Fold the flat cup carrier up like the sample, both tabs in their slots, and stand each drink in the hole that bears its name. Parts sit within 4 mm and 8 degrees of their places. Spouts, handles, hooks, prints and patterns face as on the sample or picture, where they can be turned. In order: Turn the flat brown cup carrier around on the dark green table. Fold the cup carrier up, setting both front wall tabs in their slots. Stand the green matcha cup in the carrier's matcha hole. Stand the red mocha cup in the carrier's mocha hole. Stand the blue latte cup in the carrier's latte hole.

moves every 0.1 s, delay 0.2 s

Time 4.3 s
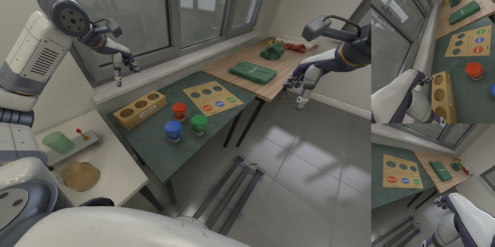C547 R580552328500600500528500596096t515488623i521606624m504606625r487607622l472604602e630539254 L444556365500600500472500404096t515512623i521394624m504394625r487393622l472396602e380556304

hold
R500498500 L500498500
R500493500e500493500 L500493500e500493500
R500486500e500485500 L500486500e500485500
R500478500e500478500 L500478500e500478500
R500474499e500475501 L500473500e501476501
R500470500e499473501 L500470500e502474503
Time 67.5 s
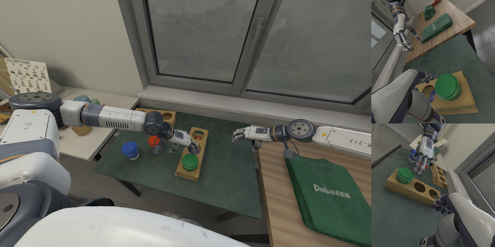C547 R567624328488599507416486552073t515503625i521591626m504591625r487591622l473593608e632545252 L494633327500600500400500494096t515512623i524394624m506394625r490459565l478460558e392560316

L452502532500495500500
L453502532500496500500
L453503532500496501500e486496483
L457505529500496501500e490497487
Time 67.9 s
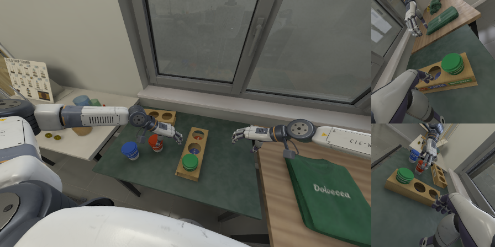C547 R567624328488599507416486552073t515503625i521591626m504591625r487591622l473593608e632545251 L475633339500600500401500487096t515512623i524394624m506394625r490459566l479460559e382558305

L467508523e495500493
L479512514500498500500e498502497
L491509506
L497504502
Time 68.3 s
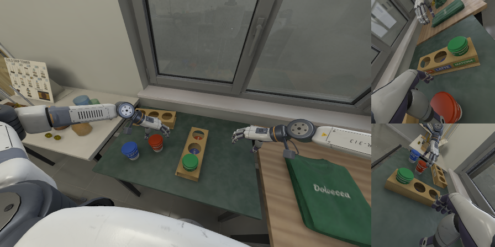C547 R567624328488599507416486552073t515503625i521591626m504591625r487591622l473593608e632545251 L458636351500600500402500482096t515512623i524394624m506394625r490459566l479460559e377557300

hold
hold
hold
hold
hold
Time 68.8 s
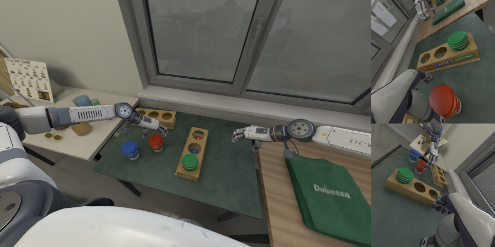C547 R567624328488599507416486552073t515503625i521591626m504591625r487591622l473593608e632544252 L456637352500600500402500482096t515512623i524394624m506394625r490459566l479460559e377558300

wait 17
L500507500
L500515499
L500520499
L500520499
L500519499
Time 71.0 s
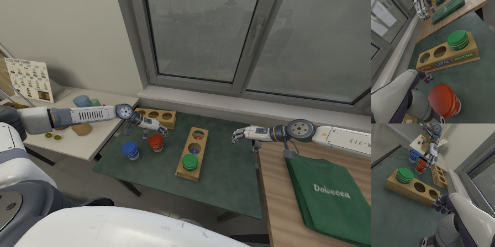C547 R567624328488599507416486552073t515503625i521591626m504591625r487591622l473593608e632544252 L457640352500600500402500482096t515512623i524394624m506394625r490459566l479460559e378558300

L500517498
L500511499
hold
hold
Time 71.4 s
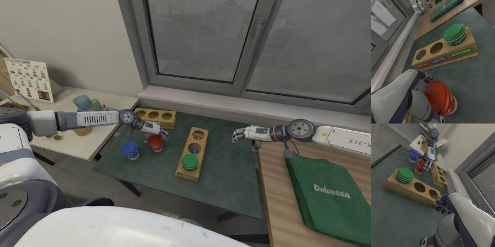C547 R567624328488599507416486552073t515503625i521591626m504591625r487591622l473593608e632544251 L457648351500600500402500482096t515512623i524394624m506394625r490459566l479460559e379561302

hold
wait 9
Lt500492502i500509501m500506500
hold
Lt500496501m500506500
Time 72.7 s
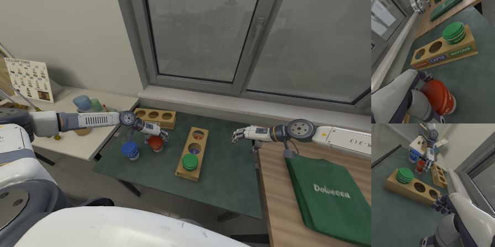C547 R567624328488599507416486552073t515503625i521591626m504591625r487591622l473593608e632544251 L457648351500600500402500482096t515512623i524395624m506394625r490459566l479460559e379561302

Lt500500501i500506500m500506500
Li500501500m500506500
Lm500505500
Lm500505500
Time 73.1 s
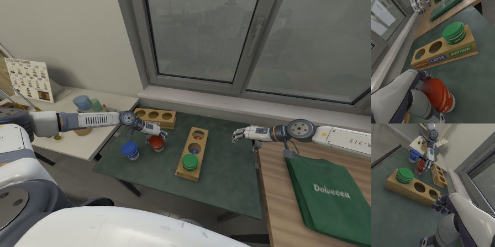C547 R567624328488599507416486552073t515503625i521591626m504591625r487591622l473593608e632544252 L457648351500600500402500482089t515508624i524405625m506403625r490459566l479460559e379561302

Lm500505500
Lm501505500
Lt500498500i500502500m501501500
Lt500492502i500505501m500502500r500500499l500500499
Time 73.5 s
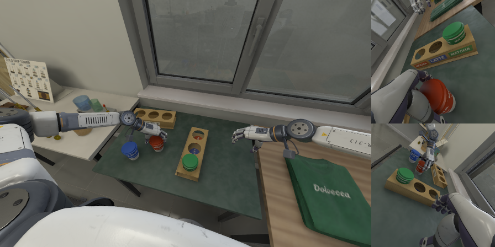C547 R567624328488599507416486552073t515503625i521591626m504591625r487591622l473593608e632544252 L457648351500600500402500482087t515508624i524403625m506408625r490459566l479460559e379561302

Lt500486503i500508501m500505500r500500497l500500497
Lt500484502i500509501m500507500
Lt500487501r500500497
L501497500t500489501m500508500r500500497l501499498
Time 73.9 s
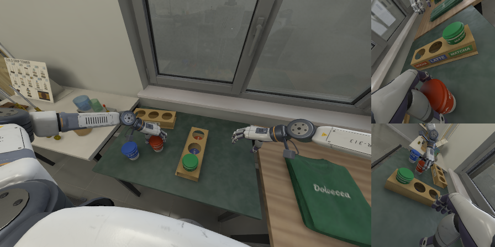C547 R567624328488599507416486552073t515503625i521591626m504591625r487591622l473593608e632544252 L457648351500600500402500482078t515502626i524408626m506410625r490459564l479460557e379561302

L503487501m500508499l501499498
L508475503t500492501r500500497l501499498
L517464505i499505500l500500498
L526461506r500499497l500500498
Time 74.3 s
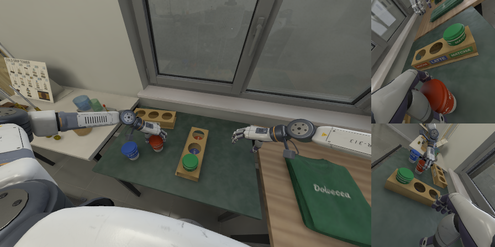C548 R567624328488599507416486552073t515503625i521591626m504591625r487591622l473593608e632544251 L457646351500600500402500482074t515499626i524409626m507411625r490459561l479459555e379561301

L535462508500501500500e514490518
L542468511500502500500r500499498l500499498e522491526
L549478512500504500500e531494533
L554488514500505500500r499499498e538499536
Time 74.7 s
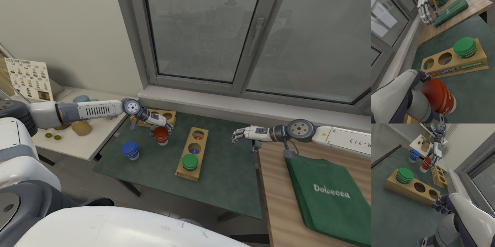C547 R567624328488599507416486552073t515503625i521591626m504591625r487591622l473593608e632545252 L468632354500600500402500482074t515500626i524410625m507411625r490459558l479459552e381558305

L558494514500506500500e544500537
L559498515500506500500e548501535
L560499514500506500500
L558501514500506500500
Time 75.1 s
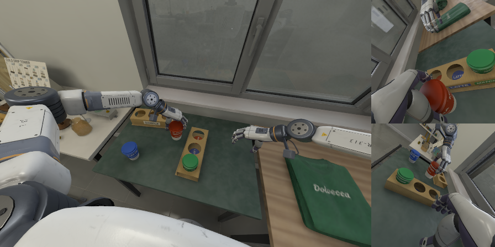C548 R567624328488599507416486552073t515503625i521591626m504591625r487591622l473593608e632544251 L489627359500600500401500489074t515500626i524410625m507411625r490458556l478458551e395556318

L554504513500505499500
L547508511501504499500
L536510509
L524510506e525505507
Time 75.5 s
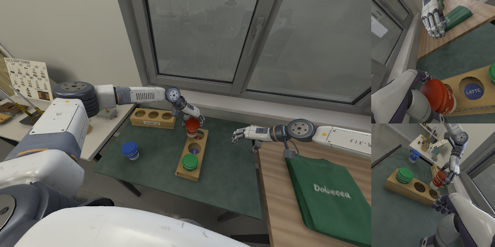C548 R567624328488599507416486552073t515503625i521591626m504591625r487591622l473593608e632544251 L511628365500600499400500497074t515500626i524410625m507411625r490458556l478458551e415559329

L511506503
L503502501500500500500
L499499500
hold
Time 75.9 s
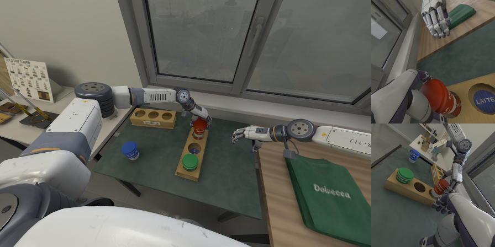C548 R567624328488599507416486552073t515503625i521591626m504591625r487591622l473593608e632544251 L519631367500600500400500498074t515500626i524410625m507411625r490458556l478458551e426561332

hold
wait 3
L499499500
hold
hold
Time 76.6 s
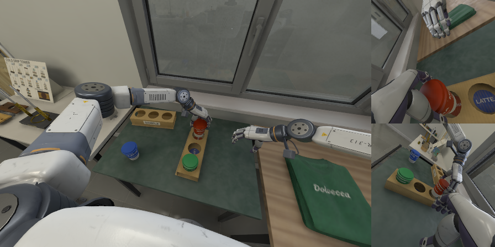C548 R567624328488599507416486552073t515503625i521591626m504591625r487591622l473593608e632544251 L519631367500600500400500498074t515500626i524410625m507411625r490458556l478458551e426561332

hold
L501509499
L501520499
L500527499
L500527500
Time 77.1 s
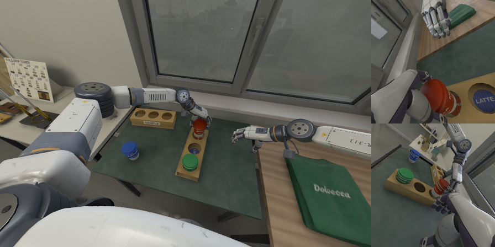C547 R567624328488599507416486552073t515503625i521591626m504591625r487591622l473593608e632544251 L519632367500600500400500498074t515500626i524410625m507411625r490458556l478458551e426562332

L500525500
L500522499e505510499
L500516500
L500512500
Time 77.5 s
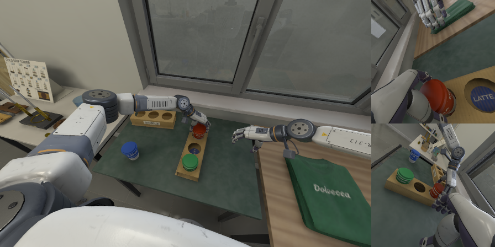C548 R567624328488599507416486552073t515503625i521591626m504591625r487591622l473593608e632544251 L519643367500600499400500498074t515500626i524410625m507411625r490458556l478458551e428568331

hold
L500502500
hold
hold
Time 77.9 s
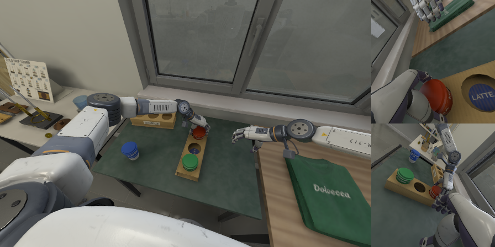C547 R567624328488599507416486552073t515503625i521591626m504591625r487591622l473593608e632545252 L519648367500600500400500498074t515500626i524410625m507411625r490458556l478458551e429571331

L500502500t499493501i500503501m500505500r500499500
L500503500t500498500i500501500m500502500
Lt500501500i500499500m500499500r500501500
L500502500t500503500i500497500m500497500r500501500
L500500501t500504500i500495500m500495500
L500496500t500507499i500485499m500483500r500500503l500501501
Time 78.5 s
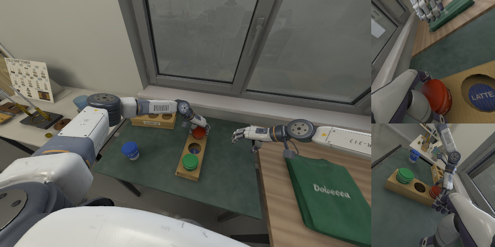C547 R567624328488599507416486552073t515503625i521591626m504591625r487591622l473593608e632545252 L519648367500600500400500498078t515502625i524409625m507410625r490458556l478458551e429571332

L500485500t500507498i499486498m500485500r500501504l501502505
L500473500t500507498r500501507l500501504
L497463500t500503499i500499500l500501503
L491462498r500500504l500500502e484475500
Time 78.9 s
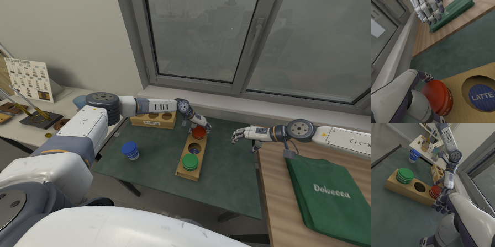C548 R567624328488599507416486552073t515503625i521591626m504591625r487591622l473593608e632545251 L519645367500600500400500498096t515511624i524393624m507395625r490459560l479460554e429570331

L473473492500499500500r500500502
L454487487500498500500r500500502l501500502
L442498484499497500500r500500502
L440500484500497500500l500500502
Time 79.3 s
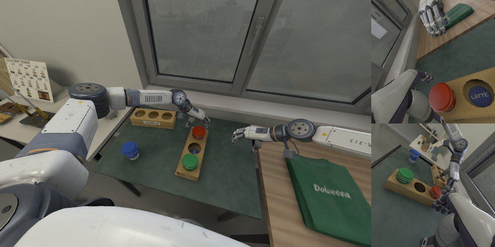C547 R567624328488599507416486552073t515503625i521591626m504591625r487591622l473593608e632544251 L513632365500600500400500497096t515512623i524394624m507393625r490460564l478460557e422561331

L441502483500497500500e448494471
L441502483500497500500e452493469
L442501483499497500500
L441501483499497500500l501501501
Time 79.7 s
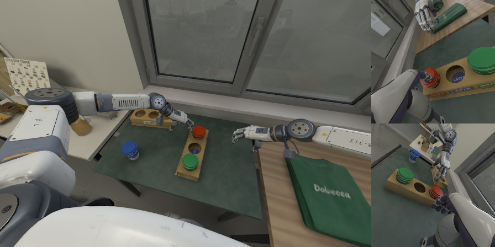C548 R567624328488599507416486552073t515503625i521591626m504591625r487591622l473593608e632544251 L490633358500600501400500493096t515512623i524394624m507393625r490460566l478460559e401560322

L441501483
L441502483499497501500
L441502483500497501500
L441502483500497500500
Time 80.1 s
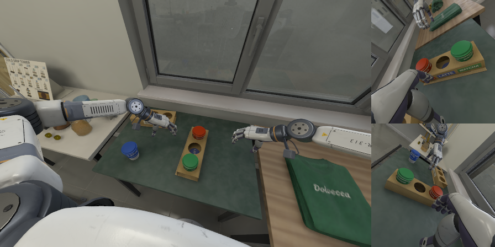C547 R567624328488599507416486552073t515503625i521591626m504591625r487591622l473593608e632544251 L464633351500600500401500489096t515512623i524394624m507393625r490460566l479461560e380558303

L441501484500498500500
L440501484499497500500
L442501484499497501500
L446503485
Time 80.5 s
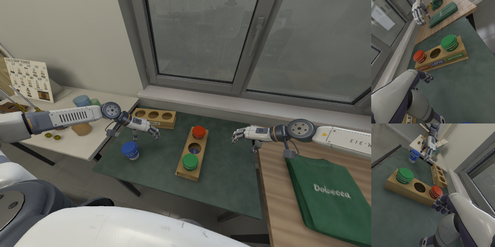C547 R567624328488599507416486552073t515503625i521591626m504591625r487591622l473593608e632544251 L444633346500600500401500485096t515512623i524394624m507393625r490460566l479461560e371556290

L459507488500498500500
L472512492
L487510496
L495505499
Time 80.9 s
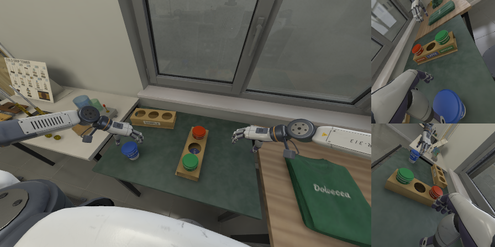C547 R567624328488599507416486552073t515503625i521591626m504591625r487591622l473593608e632544252 L425635340500600500402500482096t515512623i524394624m507393625r490460566l479461560e365553276

hold
hold
L500507500
L500515499
L500520498
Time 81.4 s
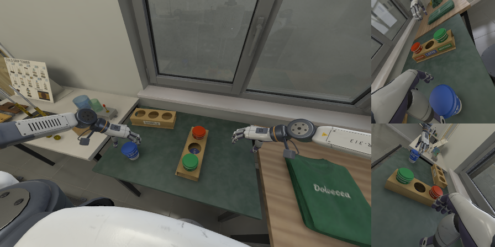C547 R567624328488599507416486552073t515503625i521591626m504591625r487591622l473593608e632544252 L423637340500600500402500482096t515512623i524394624m507393625r490460566l479461560e365553275

L500519498
L500519498
L500517498
L500511499
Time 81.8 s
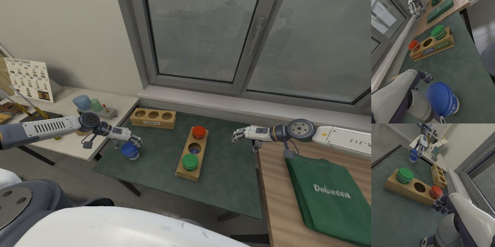C548 R567624328488599507416486552073t515503625i521591626m504591625r487591622l473593608e632544251 L423643339500600500402500482096t515512623i524394624m507393625r490460566l479461560e365553276

hold
hold
hold
Lt500493501i500508501m500505500
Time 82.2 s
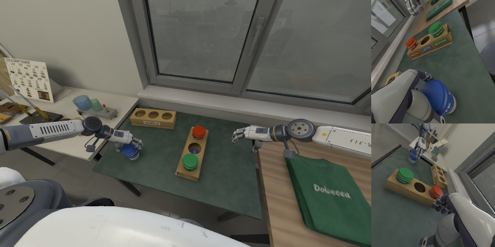C548 R567624328488599507416486552073t515503625i521591626m504591625r487591622l473593608e632544251 L423648339500600500402500482096t515512623i524394624m507393625r490460566l479461560e366554278

hold
Lt500492501i500507501m500505500
Lt500499501i500506500m500505500
Li500501500m500505500
Lm500505500
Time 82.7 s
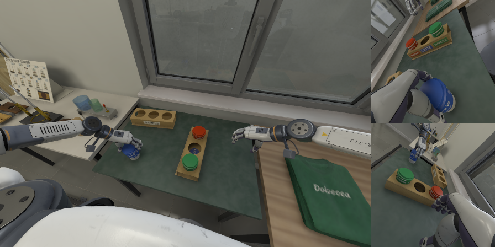C547 R567624328488599507416486552073t515503625i521591626m504591625r487591622l473593608e632544251 L422648339500600500402500482093t515508623i524401625m507398625r490460566l479461560e366554278

Lm500505500
Lm500505500
Lm500505500
Lm500505500
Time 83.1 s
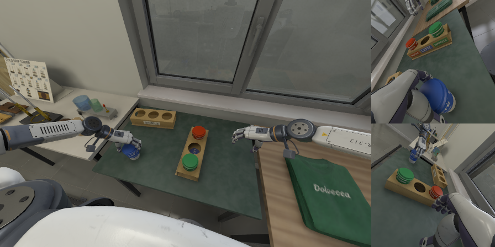C547 R567624328488599507416486552073t515503625i521591626m504591625r487591622l473593608e632544251 L423648339500600500402500482089t515508624i524402625m507404625r490460566l479461560e366554278

Lt500498500i500502500m500501500
Lt500492502i500505501m500502500r500500499l500500499
Lt500487502i500507501m500504500r500500497l500500497
Lt500484502i499509501m500507500l501500497
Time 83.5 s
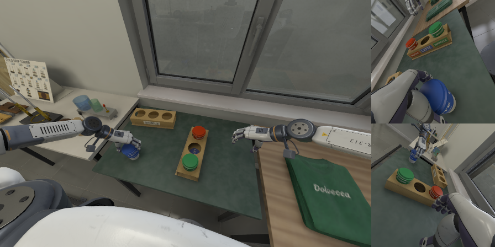C547 R567624328488599507416486552073t515503625i521591626m504591625r487591622l473593608e632544251 L423648339500600500402500482087t515508624i524402625m506409625r490460566l479461560e366554278

Lm500507499r500500497
Li499507500m500508499r500500497l501499497
L502495500m500509499
L503485500r500500497l500500498
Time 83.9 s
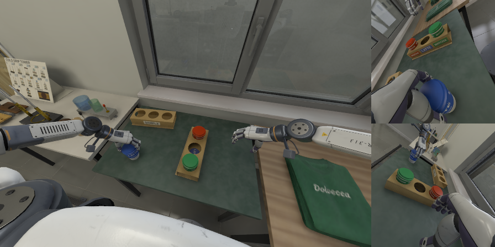C547 R567624328488599507416486552073t515503625i521591626m504591625r487591622l473593608e632544251 L422648339500600500402500482074t516499626i523409626m506410625r490460562l479461556e366554278

L509474501i500504501r500500497l500500498
L517466501
L526464501m500507499r500499497l500499498
L532465502
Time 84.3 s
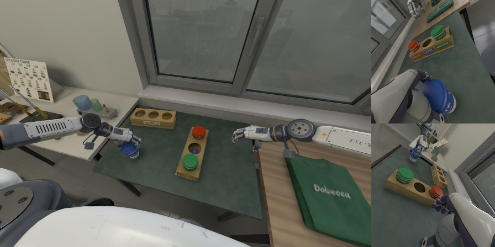C548 R567624328488599507416486552073t515503625i521591626m504591625r487591622l473593608e632544251 L425642339500600500402500482074t516499626i523409626m506411625r490460559l479460553e366553277

L538470502500501500500
L545477502500502500500r500499499l500499499
L551486503500503500500
L554494503500504500500e516505538
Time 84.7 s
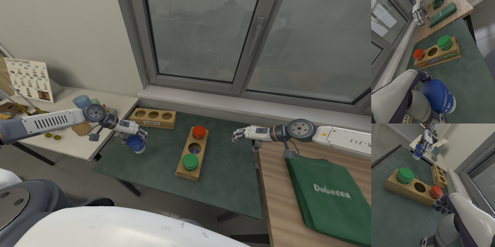C547 R567624328488599507416486552073t515503625i521591626m504591625r487591622l473593608e632544251 L438629339500600500402500483074t516499626i524409626m506411625r490459557l479460552e366553277

L556498503500504500500r499499499e520503542
L557499503500504499500
L556500502500503500500
L555500502500503500500
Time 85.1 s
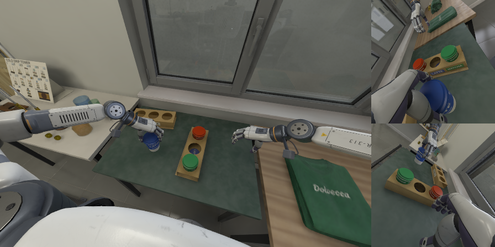C547 R567624328488599507416486552073t515503625i521591626m504591625r487591622l473593608e632544252 L459627340499600500401499487074t516499626i524409626m506411625r490458556l478459551e372555291

L556500502500504500500
L556499503500504499500e537502540
L556499503500504499500
L556499503501503499500
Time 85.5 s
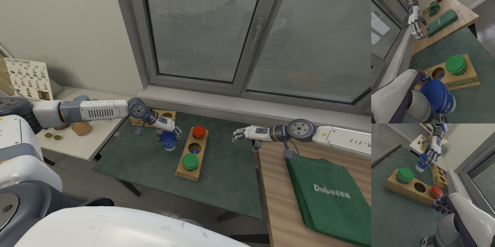C547 R567624328488599507416486552073t515503625i521591626m504591625r487591622l473593608e632544252 L480627341499600499400499492074t516499626i524409626m506411625r490458556l478459551e383557307

L553502502500503500500
L548505502500502500500
L540509502500502500500
L529510501e527503514
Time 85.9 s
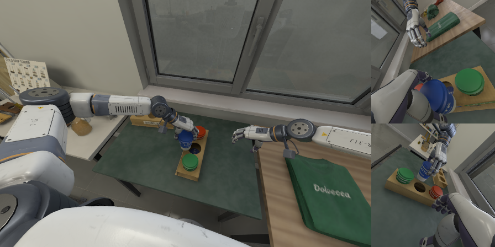C547 R567624328488599507416486552073t515503625i521591626m504591625r487591622l473593608e632544252 L502627342500600499400500497074t516499626i524409626m506411625r490458556l478459551e399559321

L517508501t499490500r500499499l500499500
L507504500
L501501500
hold
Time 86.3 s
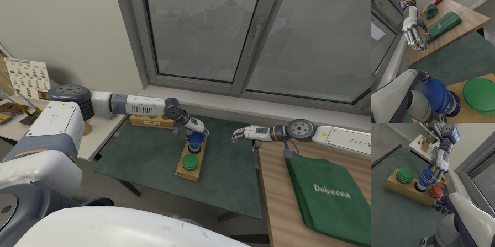C548 R567624328488599507416486552073t515503625i521591626m504591625r487591622l473593608e632544251 L512631343500600499400500498073t515498625i524409626m506411625r490457556l478458551e411561327

hold
L500509500
L500519499
L500527499
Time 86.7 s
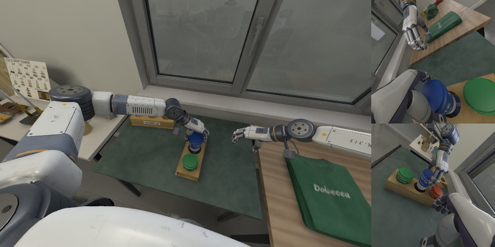C548 R567624328488599507416486552073t515503625i521591626m504591625r487591622l473593608e632544251 L512631343500600500400500498072t515498625i524409626m506411625r490457556l478458551e411561327

L500527500
L500525500
L500522500
L500517500
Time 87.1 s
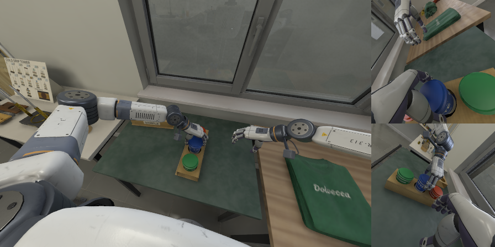C548 R567624328488599507416486552073t515503625i521591626m504591625r487591622l473593608e632544251 L512641342500600499400500498072t515498625i524409626m506411625r490457556l478458551e413565327

L500512499
L500506500
hold
Lt501491501
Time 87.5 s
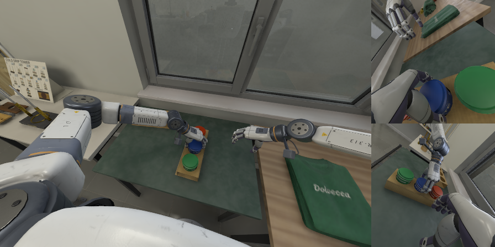C548 R567624328488599507416486552073t515503625i521591626m504591625r487591622l473593608e632544251 L512647342500600499400500498072t515498625i524409626m506411625r490457556l478458551e414569327

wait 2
L500502500t500496501i500502500m500503500
Lt499500500i500500501m500500501
Lt500501500i500498500m500498500
Lt500503500i500496500m500496500
L500500500t500509499i500490499m500485499r500501502l500501501
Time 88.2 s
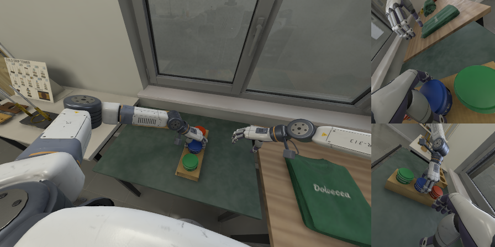C547 R567624328488599507416486552073t515503625i521591626m504591625r487591622l473593608e632544252 L512648343500600500400500498076t515501625i524408626m506411625r490457556l478458551e414570327

L500496500t500512498i500487498m500484500r501503503l501502505
L500485500t501511497i500491498r500501505l500501503e498491501
L500475500t501504499r500501503l501502505e495485501
L499467500r499499505l500500503e494481501
